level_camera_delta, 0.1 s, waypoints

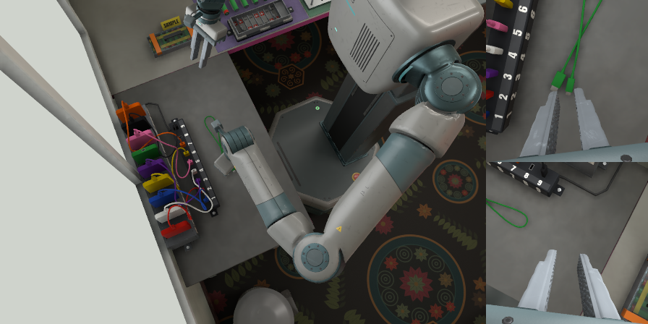R -143 1056 664, -25 94 -24, -70 0 72, 30. L -35 1152 344, -9 99 8, 67 0 75, 21. Base. Camera 1226, 0 96 29, 100 0 0

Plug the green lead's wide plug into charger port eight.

R500500499500500500500 L502505499496523496500 B500501500
